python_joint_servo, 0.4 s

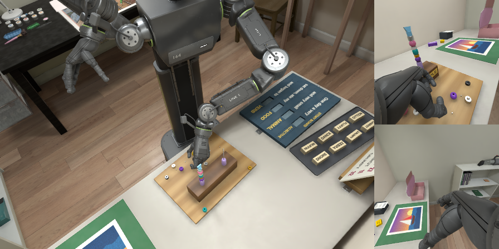R joints 32 145 0 138 101 -80 152, 333 -385 471, 64 -8 -77, -22 -97 -8, 81, tips 13 -10 103, 18 89 104, 3 90 105, -11 90 102, -24 88 86. L joints 68 7 -104 94 22 -48 114, 436 -188 55, -12 -52 -85, -97 22 0, 16, tips 14 -20 91, 14 -59 92, 5 -37 62, -8 -34 56, -18 -33 50. Torso joints 720. Base. Camera 942 -312 906, -61 17 -77, 42 90 -13
right.servo_j([0.557, 2.536, 0.004, 2.411, 1.765, -1.400, 2.657])
right.gripper.move(0.081)
right.move_thumb(0.013, -0.010, 0.103)
right.move_index(0.018, 0.089, 0.104)
right.move_middle(0.003, 0.090, 0.105)
right.move_ring(-0.011, 0.090, 0.102)
right.move_little(-0.024, 0.088, 0.086)
left.servo_j([1.195, 0.114, -1.821, 1.648, 0.384, -0.843, 1.988])
left.gripper.move(0.016)
left.move_thumb(0.014, -0.020, 0.091)
left.move_index(0.014, -0.059, 0.092)
left.move_middle(0.005, -0.037, 0.062)
left.move_ring(-0.008, -0.034, 0.056)
left.move_little(-0.018, -0.033, 0.050)
torso.move(0.720)
base.move(0.000, 0.000, 0.000)

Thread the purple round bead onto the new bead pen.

left.servo_j([1.129, 0.023, -1.827, 1.526, 0.340, -0.823, 1.991])
left.move_index(0.014, -0.060, 0.091)
left.move_middle(0.006, -0.037, 0.062)
left.move_little(-0.018, -0.032, 0.050)
